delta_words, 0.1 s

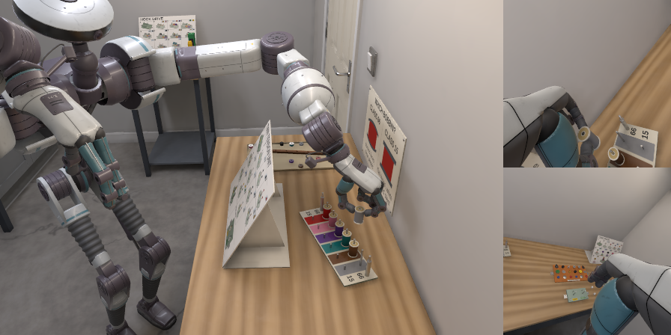R -295 374 576, 0 100 0, 77 0 -64, 119, tips 21 -14 152, 30 130 154, 6 130 155. L 268 695 850, 4 100 -2, -90 5 44, 11, tips 24 -36 133, 26 -78 135, 9 -56 78. Base. Camera 1643, -2 53 85, 100 4 0

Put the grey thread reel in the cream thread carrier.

R right 0 tipaway 0i500500500m500500500 L right 5 down 24 near 37 ccw 2 close 11t501496499i500505498m500500500 B500500500
